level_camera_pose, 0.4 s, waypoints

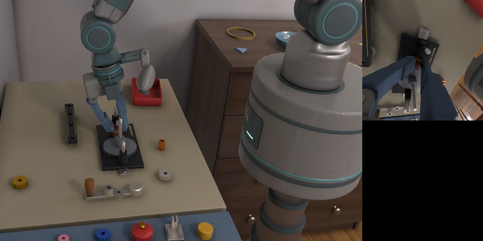R -89 610 948, 22 97 5, 95 -23 23, 18. Base. Camera 652, 5 52 85, 100 -10 0
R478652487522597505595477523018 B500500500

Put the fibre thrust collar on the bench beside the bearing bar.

R478649487522597505595477523013
